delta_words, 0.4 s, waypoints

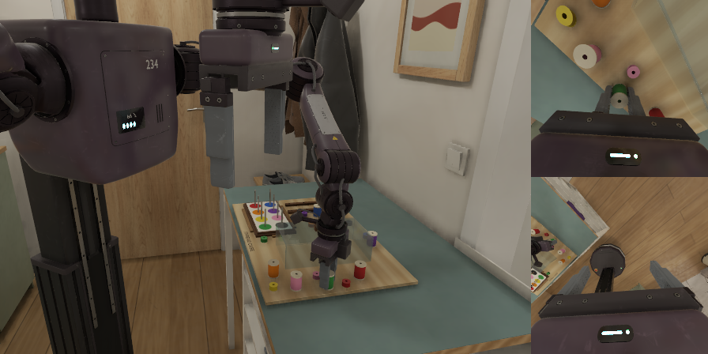R -14 109 367, 0 100 0, -40 0 -92, 110. L 154 526 748, 0 100 0, 55 0 83, 27. Base. Camera 559, 0 34 94, 100 -1 0

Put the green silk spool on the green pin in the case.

R right 0 L left 2 up 40 away 5 ccw 1 close 27 B500500500
